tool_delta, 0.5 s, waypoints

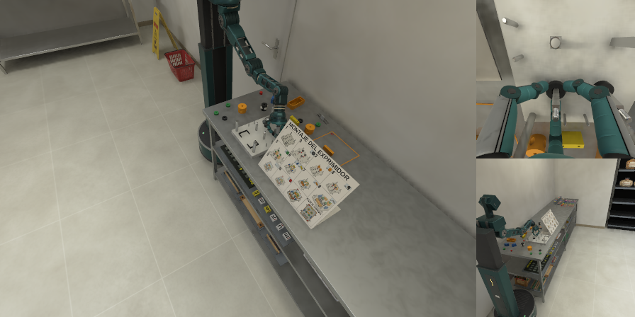R 248 959 943, 1 100 -1, -1 1 100, 28, tips 0 -22 152, 20 12 152, -19 11 152. Base. Camera 1005, 3 79 61, 100 -3 0

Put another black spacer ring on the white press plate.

R500500500500500500502t500499500i501501500m499500500 B500500500
